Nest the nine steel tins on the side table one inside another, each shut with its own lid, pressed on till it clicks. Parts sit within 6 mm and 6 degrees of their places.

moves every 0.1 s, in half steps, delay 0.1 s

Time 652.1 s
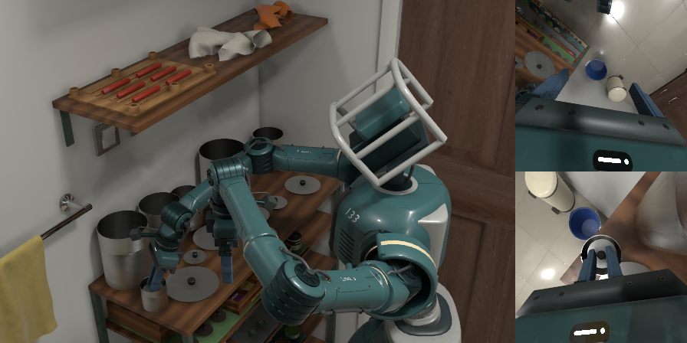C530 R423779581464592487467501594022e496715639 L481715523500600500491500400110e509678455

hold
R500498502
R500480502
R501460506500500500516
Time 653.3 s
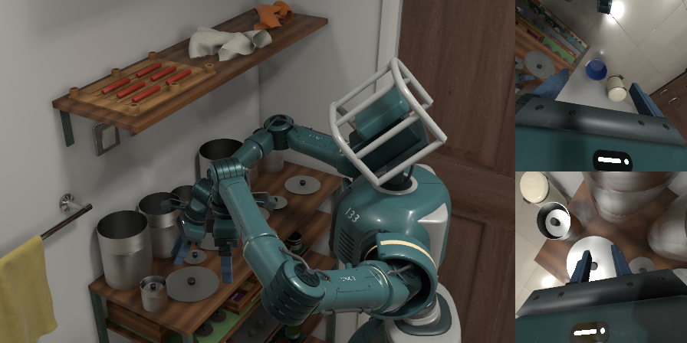C530 R439776610455589487474501597036e514710669 L480715523500600500491500400110e509678455

R552522590499508504500e577514567
R548522583500506506500e576512557
R539518566499504504500
R528512546499504502500
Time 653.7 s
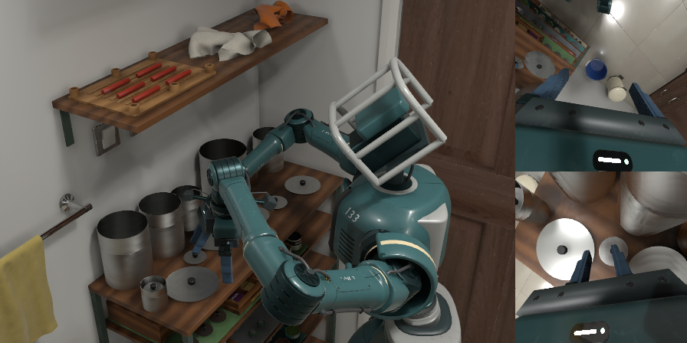C530 R449780627451587489478500598036e530713681 L480715523500600500491500400110e509678455

R515506525
R504504509
hold
hold
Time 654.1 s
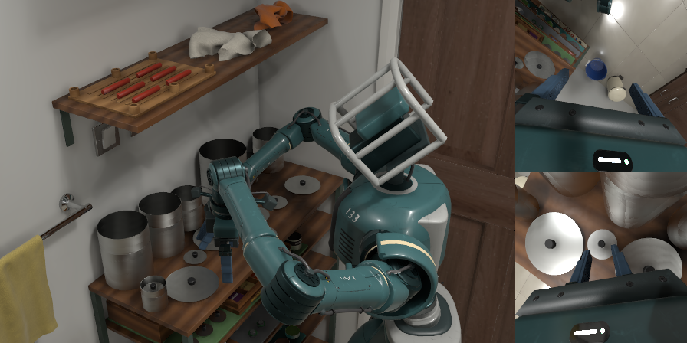C530 R451781630451586489479501598036e533713683 L480715523500600500491500400110e509678455

R485514498
R474528494500500500496
R474536494
R481534497500500502493
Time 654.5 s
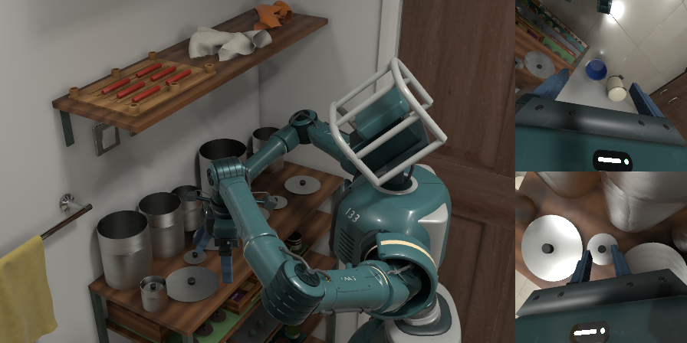C530 R447785629451586489479501598032e530714682 L480715523500600500491500400110e509678455

R489526499
R496520499500500500500
hold
R500504500
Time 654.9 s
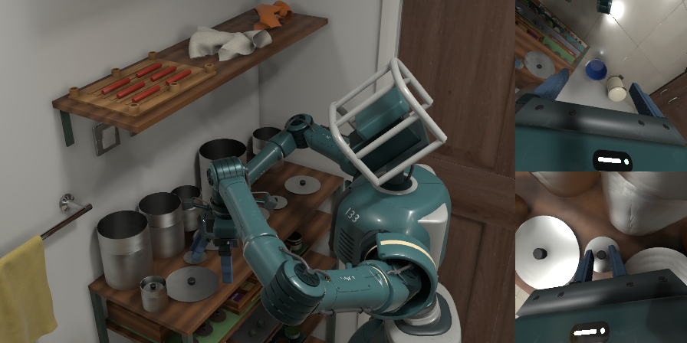C530 R445790629451586489479501598028e527717680 L480715523500600500491500400110e509678455

hold
R500500500500500500472
R500500500
hold
